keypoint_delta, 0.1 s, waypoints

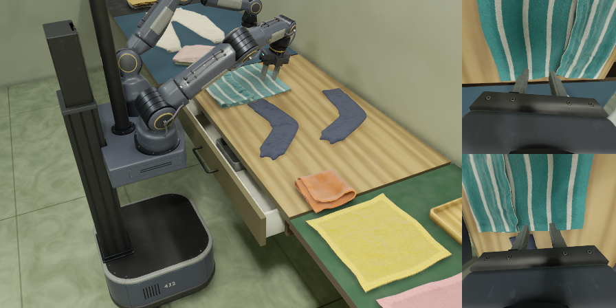R 122 817 1652, -24 96 10, 89 18 41, 41. L 29 818 1859, -17 98 -7, -90 -18 -39, 41. Base. Camera 1032, -2 59 81, 100 4 0

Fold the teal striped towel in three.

R571519493502494553503483553 L559514525508505503509500503 B500500500
